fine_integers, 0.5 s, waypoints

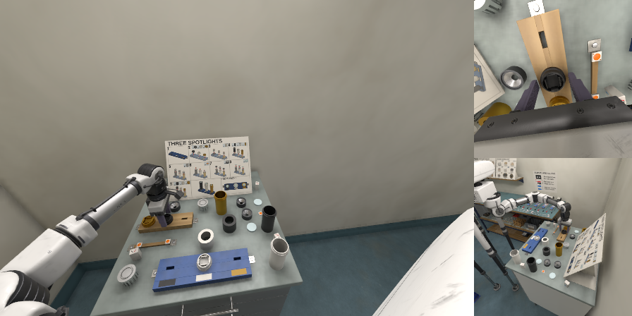R 776 0 939, 0 0 -100, -93 36 0, 59. Base. Camera 248 -44 1488, 75 -42 -51, -49 -87 0
77622,-12,93851,-17714,25918,48,5861,0,0,0

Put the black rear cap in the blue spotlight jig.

77622,-12,93851,-17626,25980,-43,1861,-17,17,1
